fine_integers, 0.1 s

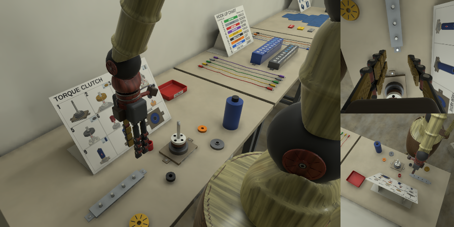R 444 42 146, 1 1 -100, 100 -6 1, 45. Base. Camera 31 339 638, 53 -60 -60, -76 -65 -2
44428,4234,14604,22880,21478,188,4455,0,0,0

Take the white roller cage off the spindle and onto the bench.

43941,755,18374,25902,17745,6,7406,20,-14,1
